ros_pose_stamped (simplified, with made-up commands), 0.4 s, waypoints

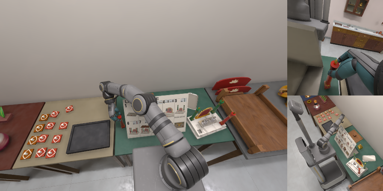R 372 257 133, -19 -47 -86, -93 37 0, 4, tips 13 26 104, 13 50 105, 6 37 60. Base. Camera 16 151 789, 62 -7 -78, -12 -99 0
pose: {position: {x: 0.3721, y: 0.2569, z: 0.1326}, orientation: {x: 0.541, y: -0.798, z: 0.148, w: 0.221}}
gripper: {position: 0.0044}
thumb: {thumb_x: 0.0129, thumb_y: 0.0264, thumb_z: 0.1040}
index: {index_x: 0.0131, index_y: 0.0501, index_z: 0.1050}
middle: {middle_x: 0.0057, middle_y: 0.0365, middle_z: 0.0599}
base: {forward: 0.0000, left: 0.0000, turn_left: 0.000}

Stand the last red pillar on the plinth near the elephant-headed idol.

pose: {position: {x: 0.3730, y: 0.2568, z: 0.1449}, orientation: {x: 0.541, y: -0.798, z: 0.147, w: 0.221}}
gripper: {position: 0.0000}
thumb: {thumb_x: 0.0139, thumb_y: 0.0374, thumb_z: 0.1010}
index: {index_x: 0.0151, index_y: 0.0401, index_z: 0.1020}
middle: {middle_x: 0.0057, middle_y: 0.0366, middle_z: 0.0563}
base: {forward: 0.0000, left: -0.0002, turn_left: 0.000}
